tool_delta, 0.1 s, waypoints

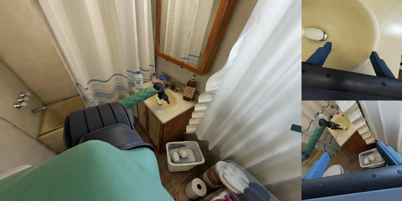R 498 283 175, -26 53 81, 94 33 8, 110. L 146 661 751, 40 88 24, 51 0 -86, 90. Camera 1494, 0 66 75, 100 0 0

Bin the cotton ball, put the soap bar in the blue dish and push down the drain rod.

R500501500500500500500 L495427524500500502500
